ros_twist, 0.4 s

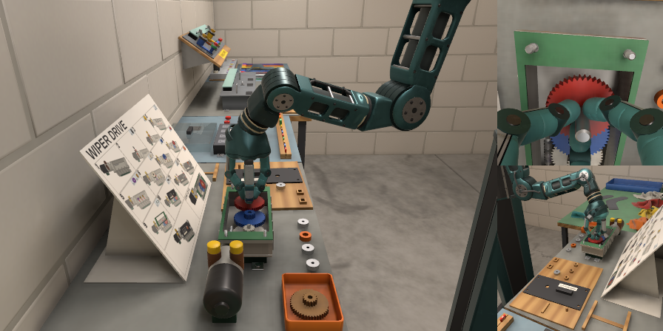R 416 196 948, 0 0 -100, -100 8 0, 7, tips 0 -9 152, 10 6 153, -12 7 152. Base. Camera 124 873 1329, 36 -85 -39, -92 -39 -2

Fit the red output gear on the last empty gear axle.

twist: {linear: {x: -0.002, y: -0.001, z: -0.009}, angular: {x: 0.00, y: 0.00, z: 0.00}}
gripper: {position: 0.000}
thumb: {thumb_x: 0.000, thumb_y: 0.000, thumb_z: 0.000}
index: {index_x: 0.000, index_y: 0.000, index_z: 0.000}
middle: {middle_x: 0.000, middle_y: 0.000, middle_z: 0.000}
cmd_vel: {linear: {x: 0.000, y: 0.000}, angular: {z: 0.000}}
